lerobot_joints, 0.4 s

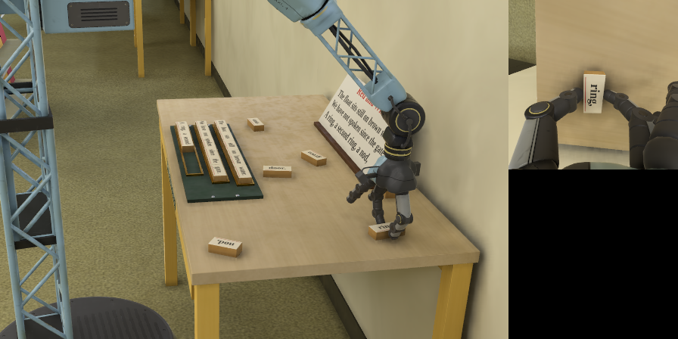R joints 55 86 31 64 -45 43 -106, 683 -487 29, 0 4 -100, -3 100 4, 33, tips 0 -29 176, 30 124 157, 0 27 179, -30 122 160. Torso joints 785. Base. Camera -131 -1734 754, 33 87 -38, 94 -35 2
{"j1.pos": 54.9, "j2.pos": 85.5, "j3.pos": 30.5, "j4.pos": 64.2, "j5.pos": -45.1, "j6.pos": 42.9, "j7.pos": -106.4, "grip.pos": 21, "thumb_x.pos": 0.0, "thumb_y.pos": -28.9, "thumb_z.pos": 176.3, "index_x.pos": 30.3, "index_y.pos": 124.1, "index_z.pos": 157.2, "middle_x.pos": 0.0, "middle_y.pos": 27.0, "middle_z.pos": 178.6, "ring_x.pos": -30.3, "ring_y.pos": 121.8, "ring_z.pos": 159.6, "t1.pos": 785.2, "forward.pos": 0.0, "left.pos": 0.0, "turn_left.pos": 0.0}

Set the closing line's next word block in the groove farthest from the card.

{"j1.pos": 54.9, "j2.pos": 85.3, "j3.pos": 30.5, "j4.pos": 64.4, "j5.pos": -45.1, "j6.pos": 43.0, "j7.pos": -106.4, "grip.pos": 11, "thumb_x.pos": 0.0, "thumb_y.pos": -19.6, "thumb_z.pos": 173.7, "index_x.pos": 30.3, "index_y.pos": 112.4, "index_z.pos": 166.3, "middle_x.pos": 0.0, "middle_y.pos": 13.0, "middle_z.pos": 173.6, "ring_x.pos": -30.3, "ring_y.pos": 111.1, "ring_z.pos": 167.5, "t1.pos": 785.2, "forward.pos": 0.0, "left.pos": 0.0, "turn_left.pos": 0.0}
